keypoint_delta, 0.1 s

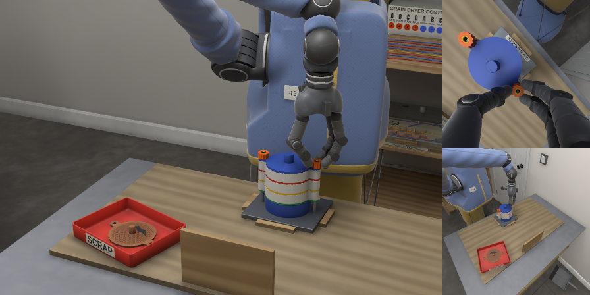R 211 704 1506, 0 100 0, 95 0 30, 13, tips 0 -19 176, 15 18 178, -15 17 177. Base. Camera 874, 0 41 91, 100 1 0

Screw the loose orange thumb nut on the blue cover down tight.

R500499502511500512488500487t500514495i500488495m500492497
